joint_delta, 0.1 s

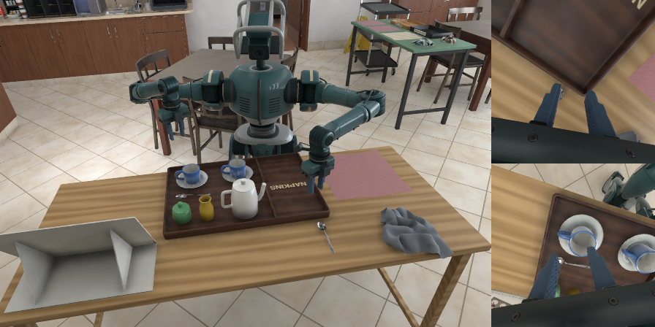R joints 98 78 -71 126 -73 110 6, 321 -320 226, 1 0 -100, -71 70 0, 39. L joints 102 43 -102 90 -81 86 -96, 505 226 128, -1 -1 -100, -63 78 0, 34. Torso joints 353. Base. Camera 1449 109 863, -82 -11 -56, -11 99 -4

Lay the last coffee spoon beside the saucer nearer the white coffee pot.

L481476506415495501370500
